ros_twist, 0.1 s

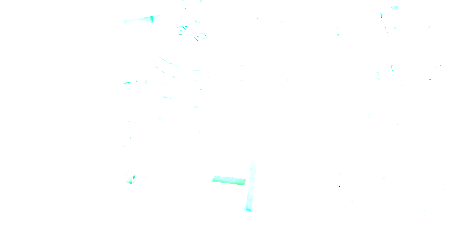R 432 -89 179, 0 0 -100, 0 -100 0, 128. L 327 355 127, 0 1 -100, 96 27 0, 28. Base. Camera -231 837 403, 73 -58 -36, -62 -79 1

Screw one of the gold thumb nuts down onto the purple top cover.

right_twist: {linear: {x: 0.000, y: 0.000, z: 0.000}, angular: {x: 0.00, y: 0.00, z: 0.00}}
right_gripper: {position: 0.128}
left_twist: {linear: {x: 0.000, y: -0.003, z: -0.003}, angular: {x: 0.00, y: 0.01, z: 0.07}}
left_gripper: {position: 0.012}
cmd_vel: {linear: {x: 0.000, y: 0.000}, angular: {z: 0.00}}
